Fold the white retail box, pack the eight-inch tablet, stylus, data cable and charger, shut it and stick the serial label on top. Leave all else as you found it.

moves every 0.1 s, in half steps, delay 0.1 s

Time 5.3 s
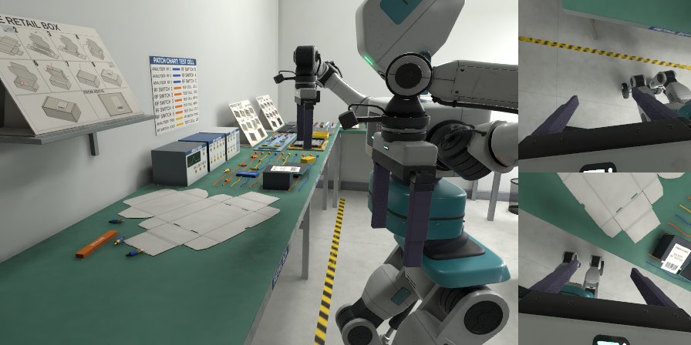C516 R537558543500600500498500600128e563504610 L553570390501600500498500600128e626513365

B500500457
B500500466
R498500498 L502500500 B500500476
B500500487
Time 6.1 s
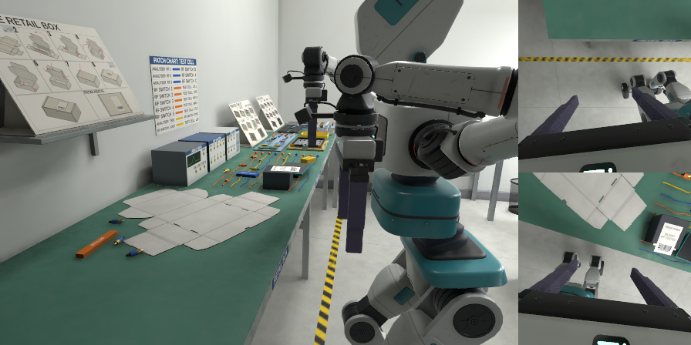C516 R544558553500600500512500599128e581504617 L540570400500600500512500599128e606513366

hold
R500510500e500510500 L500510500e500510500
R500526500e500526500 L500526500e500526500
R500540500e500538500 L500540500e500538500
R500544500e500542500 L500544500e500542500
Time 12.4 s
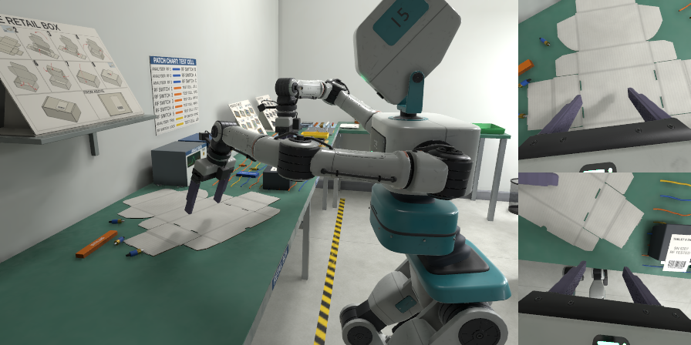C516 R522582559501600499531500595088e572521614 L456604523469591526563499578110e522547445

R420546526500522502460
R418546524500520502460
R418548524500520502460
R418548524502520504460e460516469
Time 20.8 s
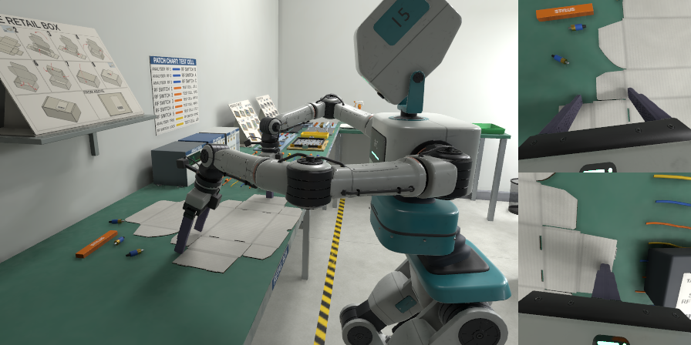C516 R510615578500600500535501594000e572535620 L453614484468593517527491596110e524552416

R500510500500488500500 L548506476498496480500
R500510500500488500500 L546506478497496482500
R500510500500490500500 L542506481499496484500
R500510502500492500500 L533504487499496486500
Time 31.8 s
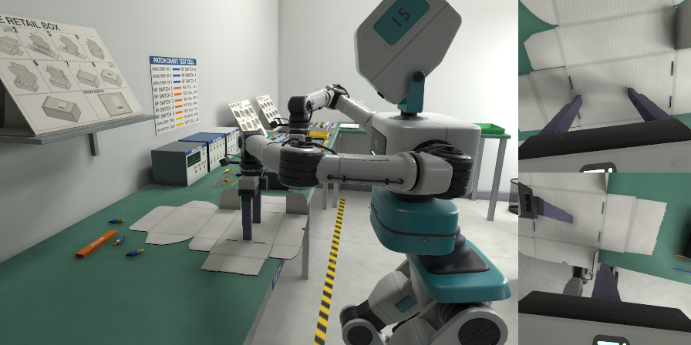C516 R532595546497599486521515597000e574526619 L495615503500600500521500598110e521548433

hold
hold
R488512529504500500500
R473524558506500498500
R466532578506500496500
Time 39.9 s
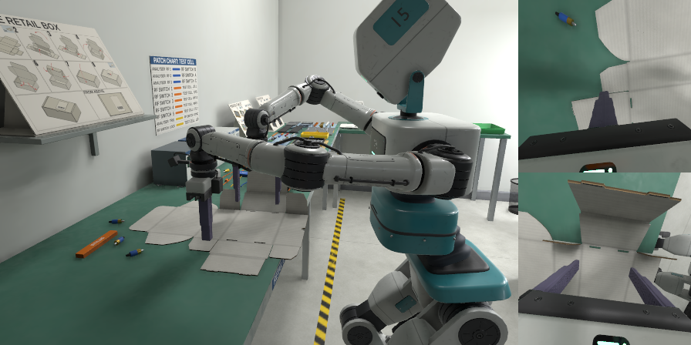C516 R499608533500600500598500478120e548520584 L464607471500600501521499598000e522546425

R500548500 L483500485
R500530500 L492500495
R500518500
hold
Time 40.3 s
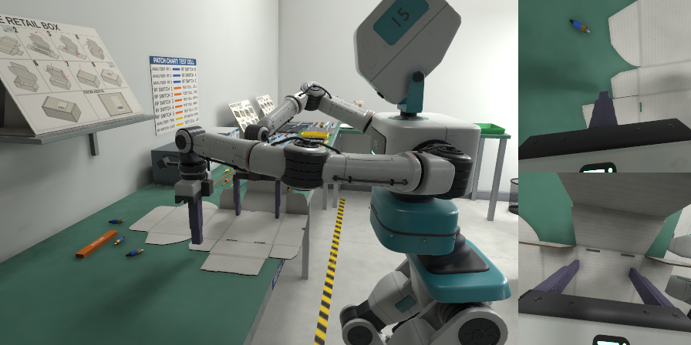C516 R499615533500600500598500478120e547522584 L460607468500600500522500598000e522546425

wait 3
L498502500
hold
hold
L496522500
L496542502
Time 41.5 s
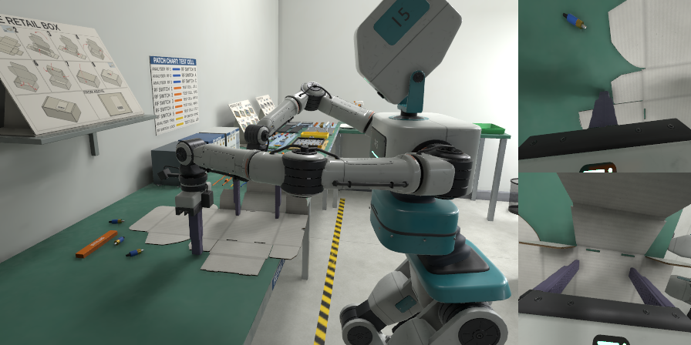C516 R499615533500600500598500479120e547522584 L460615469500600500521500598000e522550426

L501500514
L501494510
L500480506502498498500
L499468508504500498500
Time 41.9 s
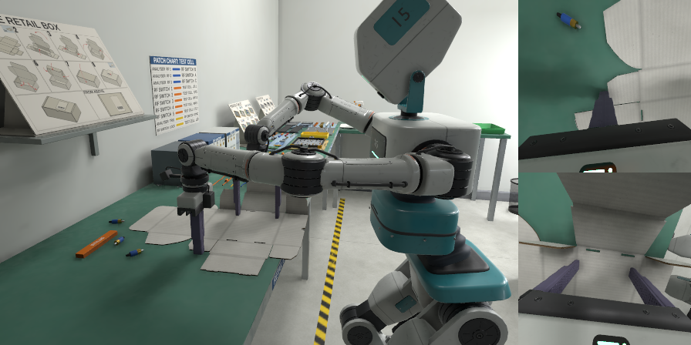C516 R499615533500600500598500479120e547522584 L461615471500600500521500598000e522550427

L503458518508500499500
L504452528514500497500
L507456541520500496500
L510464551522500496500
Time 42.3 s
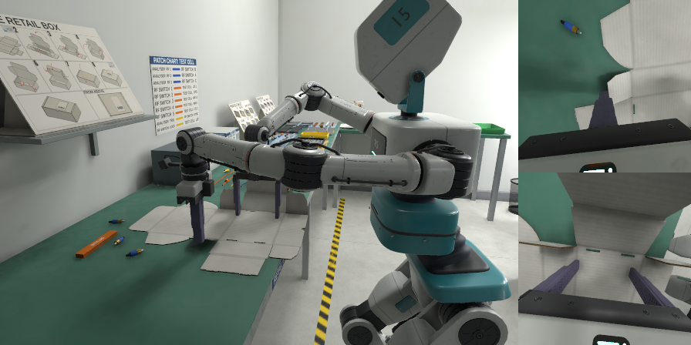C516 R499615533500600500598500479120e547522584 L461605474502600508521492598000e522546427

L511480559523500494500
L513498565521502494500
L513518565518500495500
L511532561516500495500
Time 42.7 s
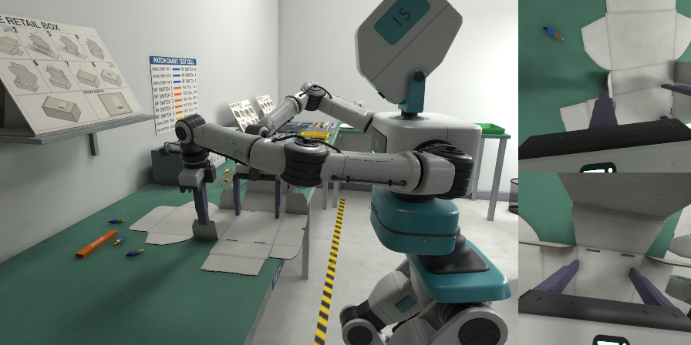C516 R499615533500600500598500479120e547522584 L464601486505597523521477595000e522547429

L510530553512500497500
L510538547508500499500
L507546537
L504546526
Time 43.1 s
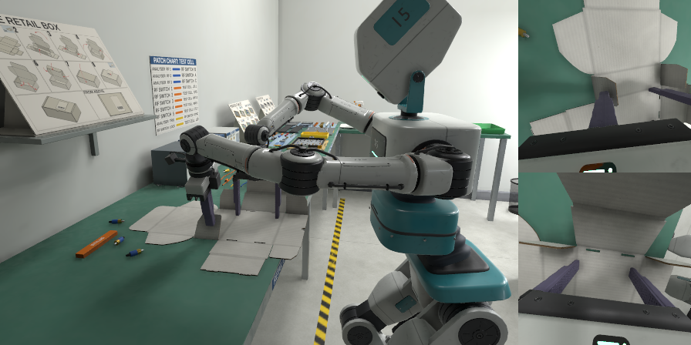C516 R499615533500600500598500479120e547522584 L466607496506595530520469593000e521551431

L503534516
L500518506
L498492496
L495472486
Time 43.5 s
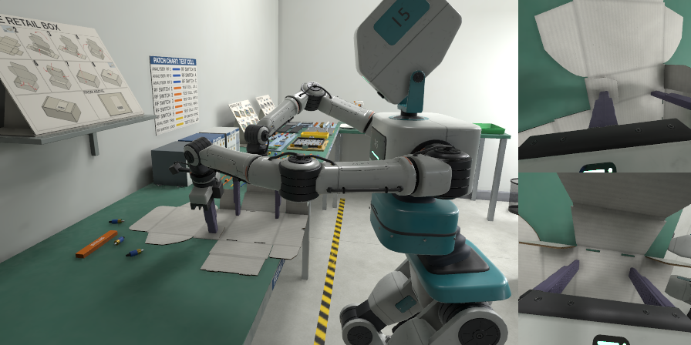C516 R499615533500600500598500479120e547522584 L467614500506595530520469593000e521554433

L490454469496500500500
L487448457490500501500
L484448445484500503500
L483452436480500504500
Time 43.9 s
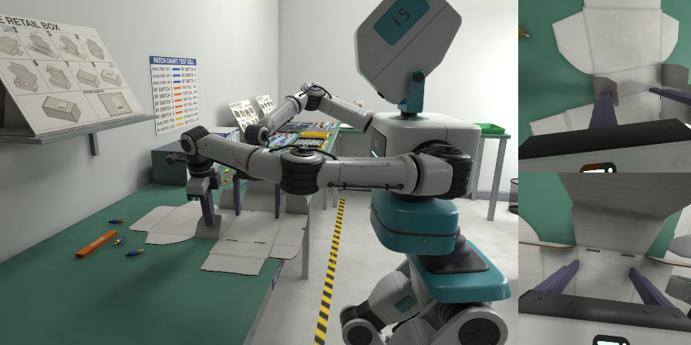C516 R499615533500600500598500479120e547522584 L466605494506596527520472594000e521549431

L485460443482500505500
L488470455488500503500
L492484473494500502500
L497496492496500500500
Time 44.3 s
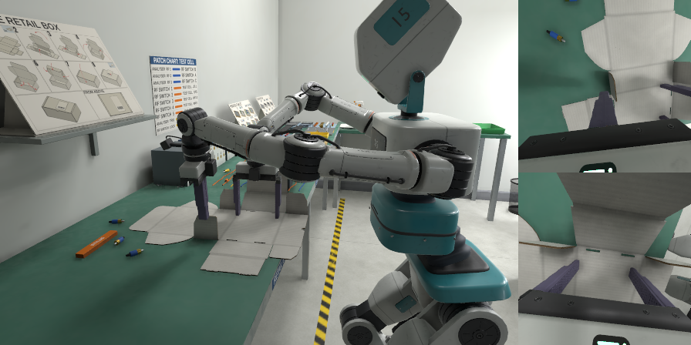C516 R499615533500600500598500479120e547522584 L463595482503599515521484597000e522542430

hold
hold
L525512486498500500500
L555520470496500502500e509504418
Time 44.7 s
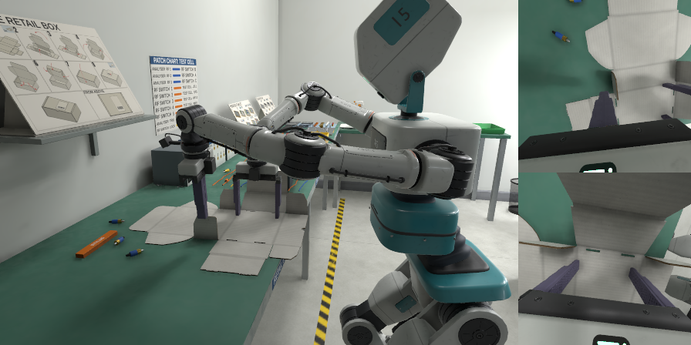C516 R499615533500600500598500479120e547522584 L463595481503599514521486597000e522542431

L573526460496500502500e518506401
L584528459494500500500e526508406
L588530457494500500500
L590532455494500500500
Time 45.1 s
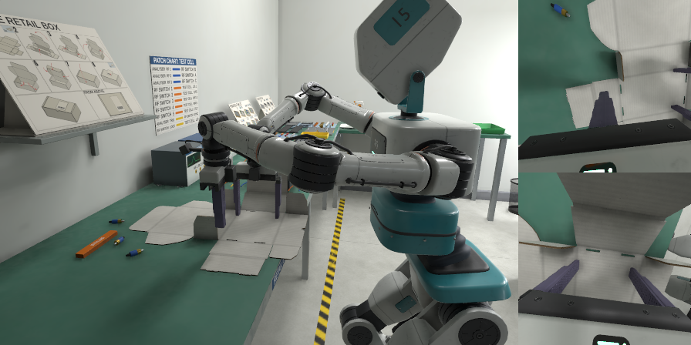C516 R499615533500600500598500479120e547522584 L477599473501600510521490597000e526543411

L590532455492500497500
L588530455492500497500
L586530455492500497500
L584532459494500498500
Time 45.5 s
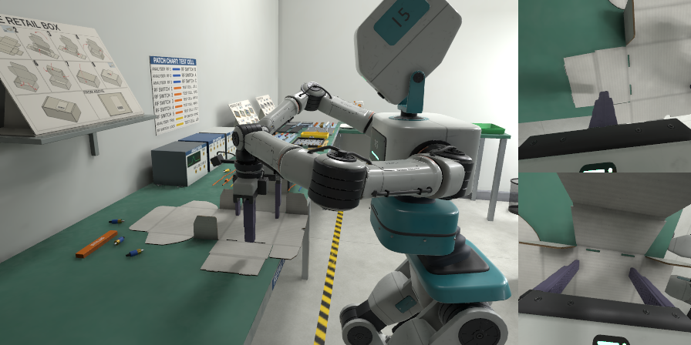C516 R499615533500600500598500479120e547522584 L497605464500600504521496598000e534546396

L565536469494500498500
L544538479
L523534494498500498500
L510528505e498506502
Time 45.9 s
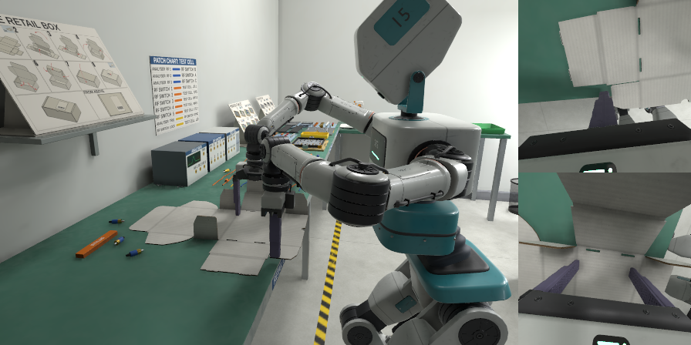C516 R499615533500600500598500479120e547522584 L511613457500600501521499598000e540549387

L503516512e493500507
L501506514e493496507
L501498512
L501490508
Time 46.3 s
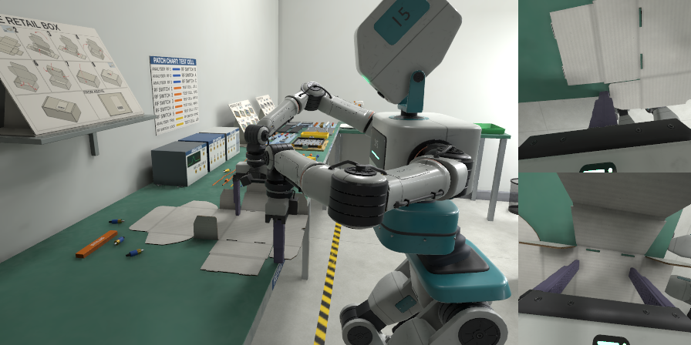C516 R499615533500600500598500479120e547522584 L513616459500600500521500598000e539549388

L499476508504500498500
L501464512506500498500
L502456522512500497500
L505452533516502497500
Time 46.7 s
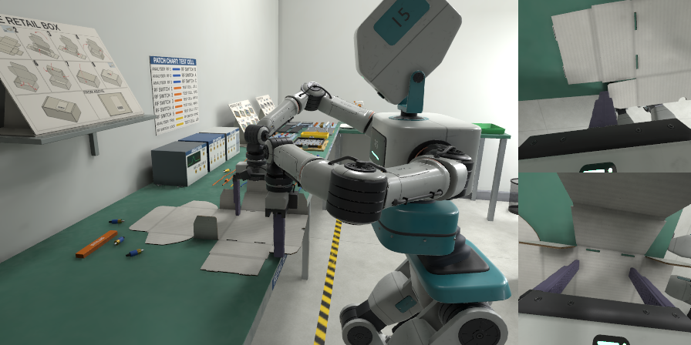C516 R499615533500600500598500479120e547522584 L513610460501600502520498598000e539547388

L509458543520502496500
L510468553523500494500
L511484561523500494500
L511496561520500496500
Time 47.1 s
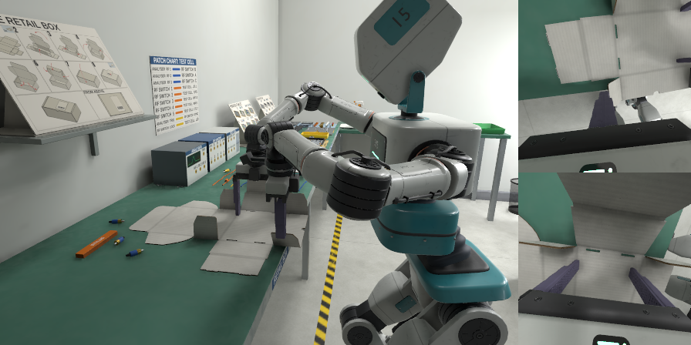C516 R499615533500600500598500479120e547522584 L514602467503599514521486597000e539546389

L513510559518500495500
L511522557516500497500
L510532551512500497500e489512515
L508538545508500499500e486514519
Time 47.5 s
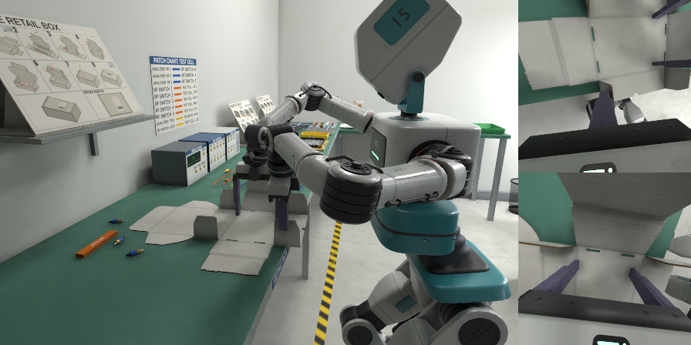C516 R499615533500600500598500479120e547522584 L517604480506596527520472594000e536549391

L507542535e489516515
Re498504498 L506544525
L503532514
L500514506
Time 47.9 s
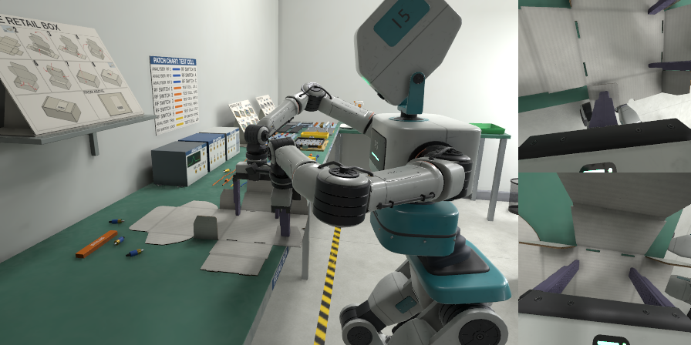C516 R499615533500600500598500479120e547523584 L519612488506595530520469593000e534552395

L496490494
L493468483
L490454469496500500500
L489448457490500501500
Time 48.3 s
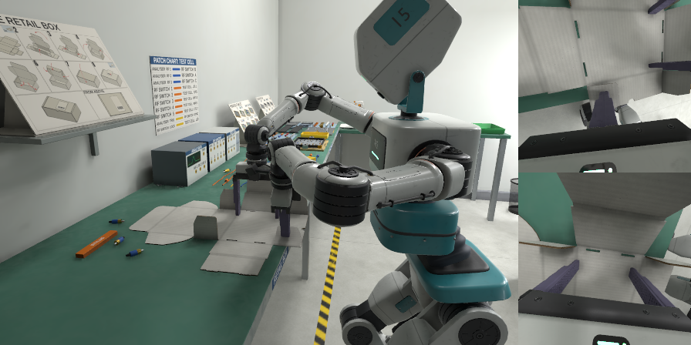C516 R499615533500600500598500479120e547522584 L519610487506595530520469593000e534551394

L484448445484500503500
L483452436480500504500
L485460443482500505500
L487470457486500503500
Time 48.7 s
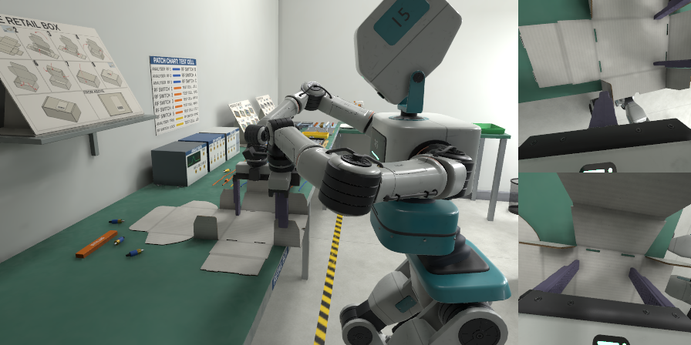C516 R499615533500600500598500479120e547522584 L516599476504598520521479596000e537544391

L492486477
L497496492
hold
hold
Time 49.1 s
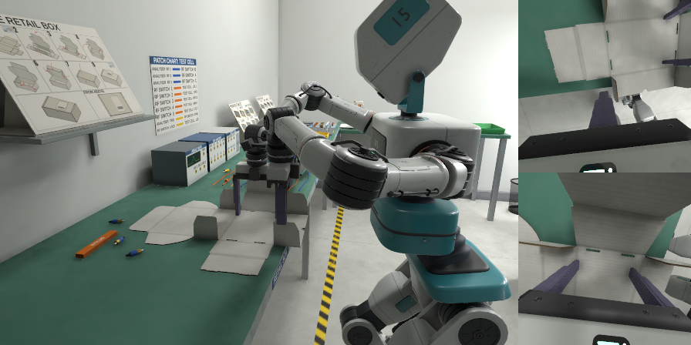C516 R499615533500600500598500479120e547522584 L515595469503599514521486597000e538542390

L473514482496500500500
L449526460494500502500
L434532445494500502500
L427534440492500503500
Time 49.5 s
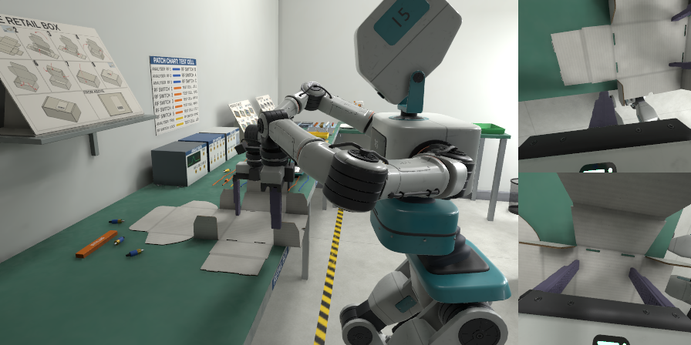C516 R499615533500600500598500479120e547522584 L510597465503599512521488597000e538543390

L425536438490500503500
L423536436490500503500
L423536436492500503500
L427536440492502503500e496504506
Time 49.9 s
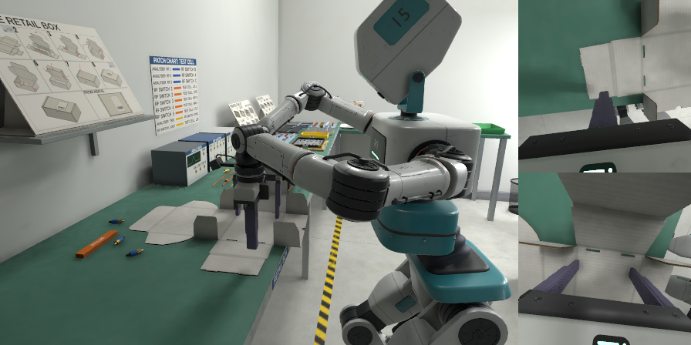C516 R499615533500600500598500479120e547522584 L494604451502600506521494598000e539547389

L440538453492502503500
L456538468
L477536486498500502500
L492530501
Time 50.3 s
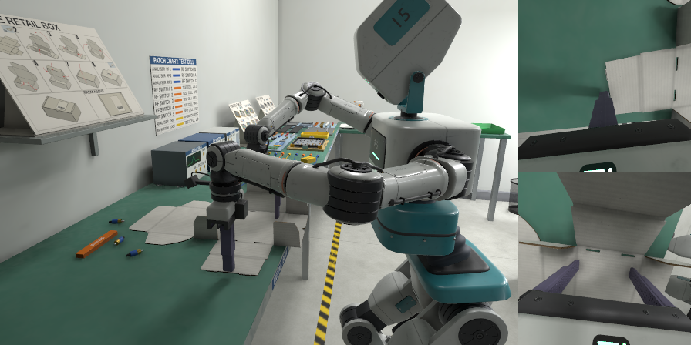C516 R499615533500600500598500479120e547522584 L481613440501600501522499598000e537549390

L499518512
L501508514
L501500512500500500500
L501490510
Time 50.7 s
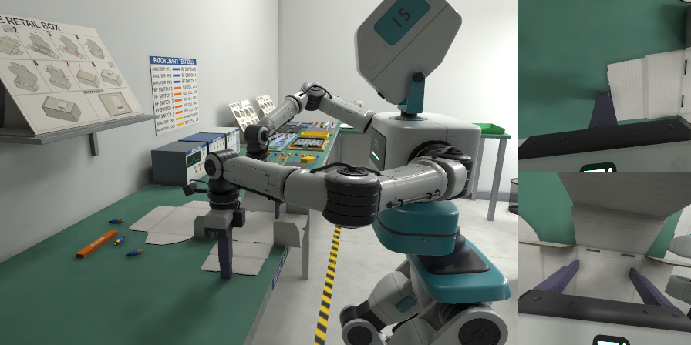C516 R499615533500600500598500479120e547522584 L481616441500600500522500598000e537550391

L501476508502500500500
L501464508504500498500
L501456514508500497500
L502452524512500497500
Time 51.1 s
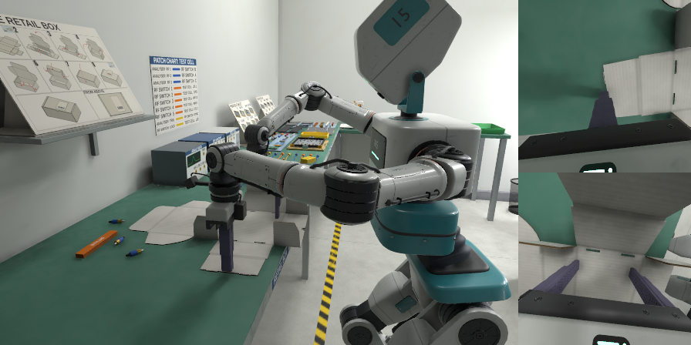C516 R499615533500600500598500479120e547522584 L482611443500600502522498598000e536549391

L507456533516500495500
L509462541518500495500
L510472549518500495500
L510486553520500496500
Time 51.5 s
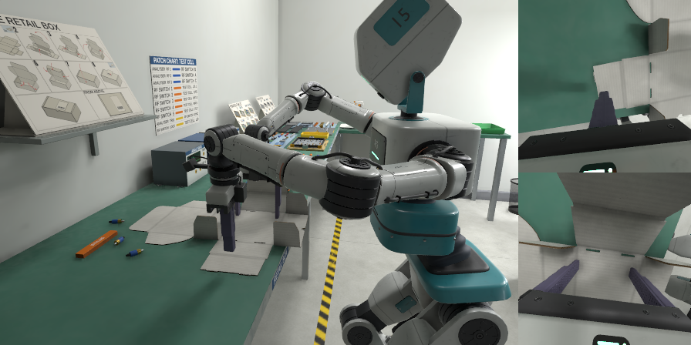C516 R499615533500600500598500479120e547522584 L483601450503599513522487597000e536546392

L510506547521500494500
L507526535521500494500
L503544516518500495500
L498550502516500495500
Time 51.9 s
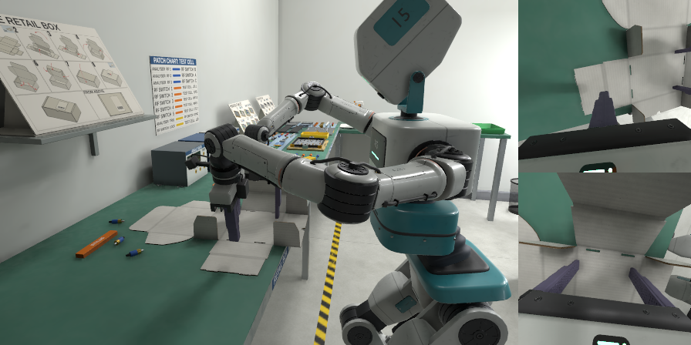C516 R499615533500600500598500479120e547522584 L485602460506596528521472594000e536549392

L498534498
L498514498
hold
hold
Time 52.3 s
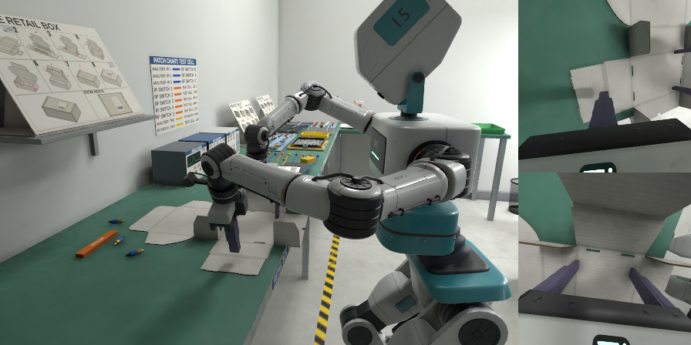C516 R499615533500600500598500479120e547522584 L485609460508593535520464591000e538554389

L498522500502500500500
L498540500504500500500e504512494
L500536500504500498500e504510494
L500516502e502506498
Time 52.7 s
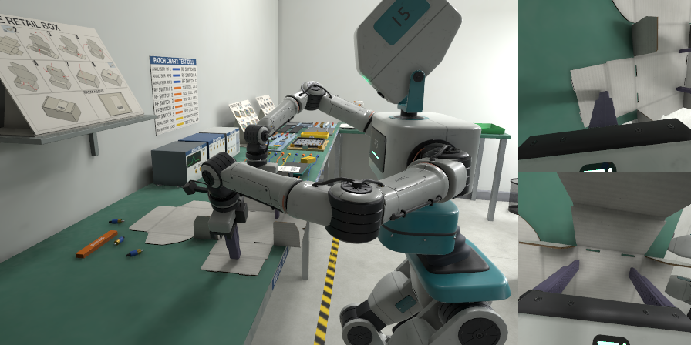C516 R499615533500600500598500479120e547522584 L485614460508593536521463591000e538555389

L498498504502500500500e500502500
L500488506502500498500e500496500
L501478510506500498500e500490498
L501468514508500499500e502492498
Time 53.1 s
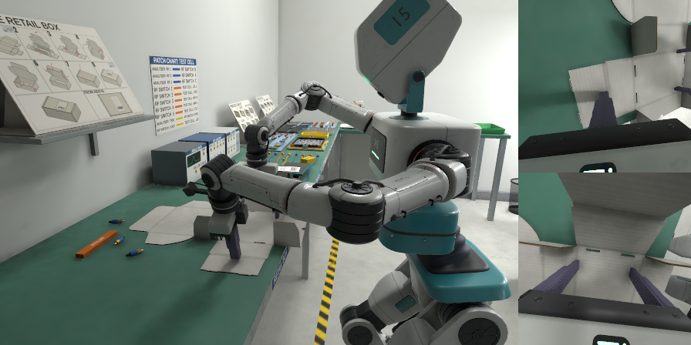C516 R499615533500600500598500479120e547522584 L486613461509592538520461590000e538556389

L502462520510500497500
L506460527510500495500
L507458537510500497500
L510458549510500499500
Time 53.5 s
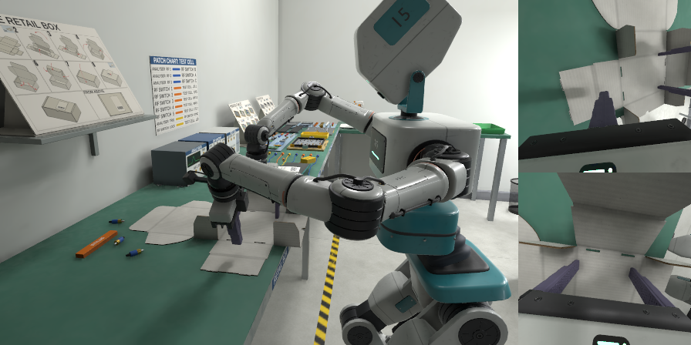C516 R499615533500600500598500479120e547522584 L487604466510589545519454586000e538554389

L511468557506500498500
L511476557504500498500
L509486541
hold
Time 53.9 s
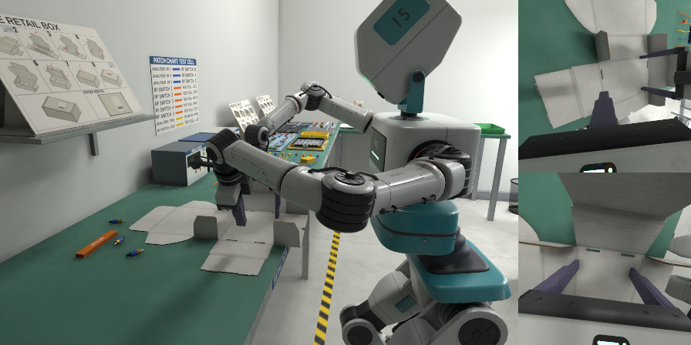C516 R499615533500600500598500479120e547522584 L489597478511587549519450584000e535553393

L494508479500500500500
L486516449498500500500
L489518431494496500500
L502516424490492497500
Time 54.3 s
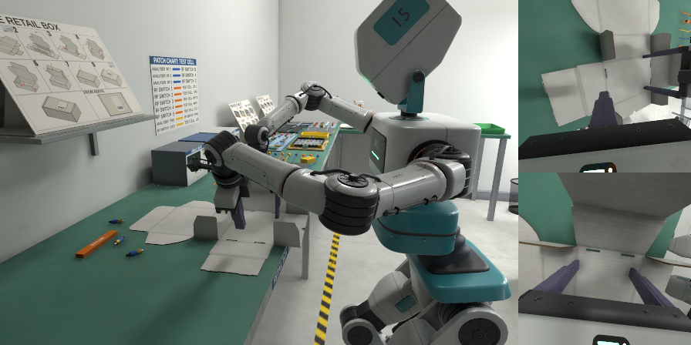C516 R499615533500600500598500479120e547522584 L488599471511587548519451585000e536553391

Re498504500 L524504424486486495500e538486455
L546490427483476491500
L567478445481468488500
L583476465479462486500
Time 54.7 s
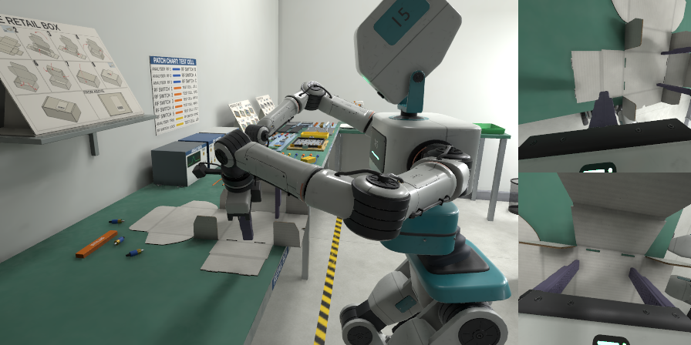C516 R499615533500600500598500479120e547522584 L498597455508592539500461592000e547550379

L592472481479456484500
L593472489479456482500
L577476494481464484500
L556484496487474487500
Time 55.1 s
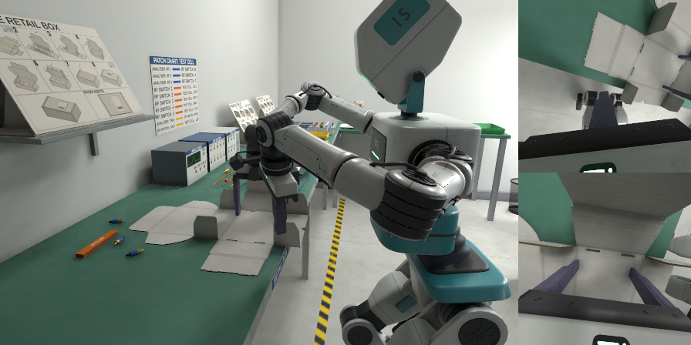C516 R499615533500600500598500479120e547522584 L515592452507596528471475592000e553547375

L530492500495486492500
L508498501498496496500
hold
hold
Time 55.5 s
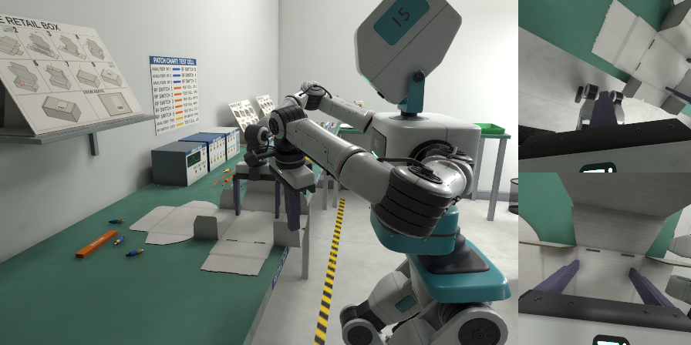C516 R499615533500600500598500479120e547522584 L521590452509597525461480590000e554546374

hold
hold
L471514492496512504500e489494509
L441530483491524507500
L422540478489532509500
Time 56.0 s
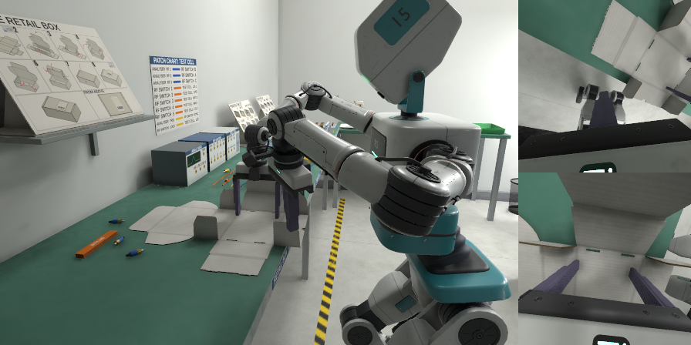C516 R499615533500600500598500479120e547522584 L519591451509597523465481592000e553545375

L412544473487536509500
L408546473485538511500
L408548475485540513500
L410546475485538513500
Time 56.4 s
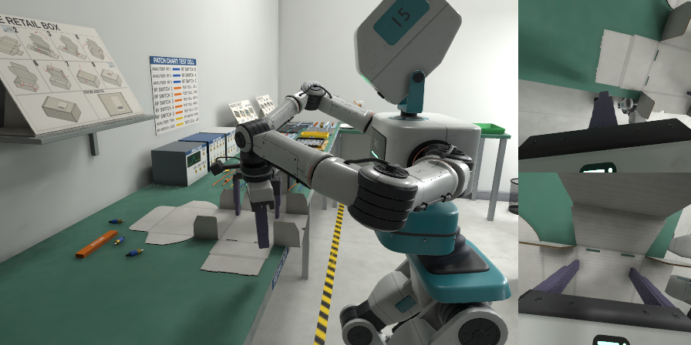C516 R499615533500600500598500479120e547522584 L501600445507599512491488599000e545547382

L414544475487536513500e469504536
L431546480489528509500e482504523
L453542488493518507500
L476538496496510506500
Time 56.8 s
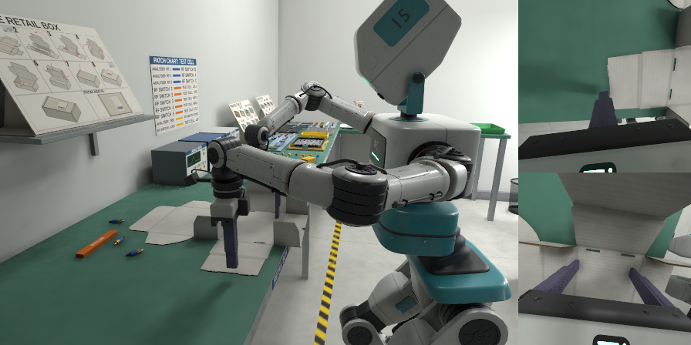C516 R499615533500600500598500479120e547522584 L484610440502600502518498598000e538549389

L492532501
L500522504
L502510506
L501508512
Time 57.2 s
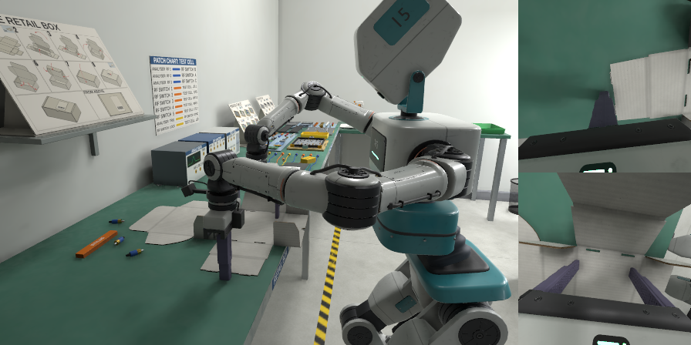C516 R499615533500600500598500479120e547522584 L481616440500600500522500598000e537551390

L505508518
L504508520
L503508516
L503508514
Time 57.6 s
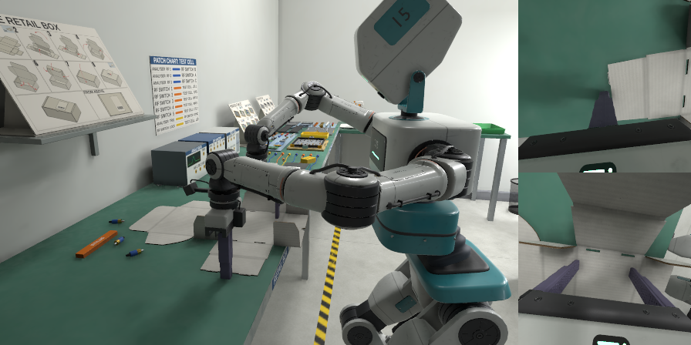C516 R499615533500600500598500479120e547522584 L481616441500600499522501598000e536551391

hold
hold
hold
L501498508
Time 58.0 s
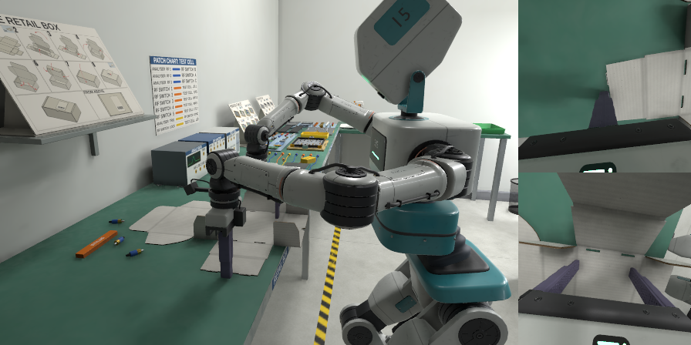C516 R499615533500600500598500479120e547522584 L481616442500600499522501598000e536551391

L501490508
L500476506504500498500
L499466508506500498500
L503456516510500499500
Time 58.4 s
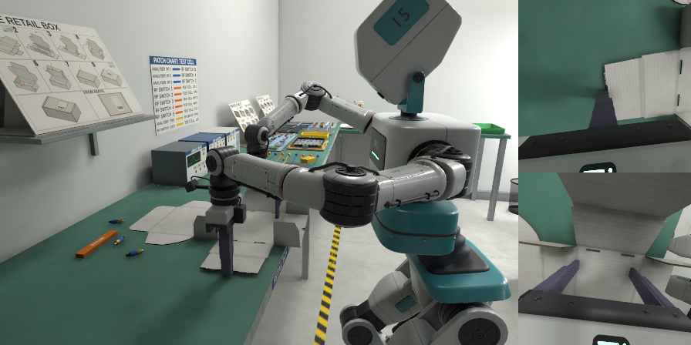C516 R499615533500600500598500479120e547522584 L482613443500600500522500598000e536550391

L504452526514500497500
L507452541518500495500
L510460551520500496500
L511472557520500496500
